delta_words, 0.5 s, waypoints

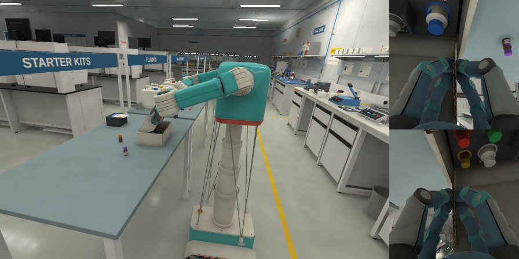R -195 383 1295, -53 84 8, -76 -43 -49, 3, tips 0 -9 122, 7 0 123, 0 8 122, -8 0 123. L -225 384 1089, -53 84 8, 56 42 -72, 2, tips 0 9 122, 7 0 123, 0 -6 122, -10 0 122. Base. Camera 538, 2 36 93, 100 -4 0

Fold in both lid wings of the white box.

R right 15 down 39 near 2 tipaway 4 ccw 1 tipleft 18 close 3t499510494i482501488m497488493r514501492 L right 18 down 40 near 3 tipaway 2 cw 1 tipleft 18 close 2t501490495i485499491m504516490r510499495 B500500500
